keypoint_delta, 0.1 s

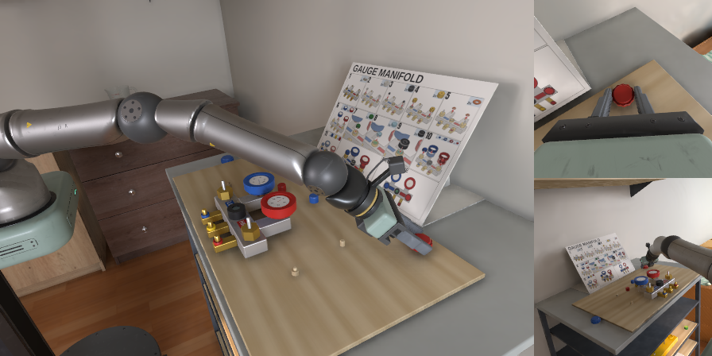R 238 412 488, 75 66 -7, -9 0 -100, 40. Camera 439, -5 46 88, 99 11 0

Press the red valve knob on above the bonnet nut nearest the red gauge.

R482474508502499480498499500
